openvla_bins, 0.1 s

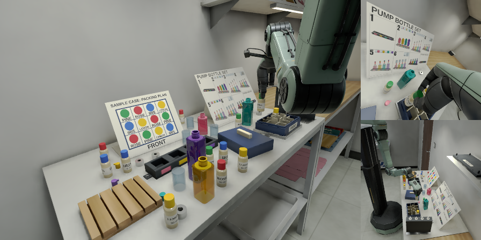R 360 -118 840, 7 94 33, 26 -33 91, 8, tips 20 37 149, 21 74 150, 8 54 76, -13 51 68. Base. Camera 378, -7 -94 -33

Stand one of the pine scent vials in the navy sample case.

132 132 131 128 128 128 0 128 128 128 128 128 128 128 128 128 128 128 128 128 128 128
